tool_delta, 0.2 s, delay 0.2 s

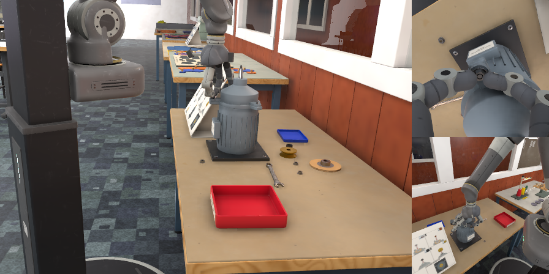R 36 282 1347, 0 100 0, 38 0 93, 7, tips 0 -17 158, 30 120 161, 0 14 160, -30 119 162. Base. Camera 488, 1 31 95, 100 -4 0

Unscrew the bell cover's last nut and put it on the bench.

R501500500500500408493t500505497i500491507m500492496r500487508
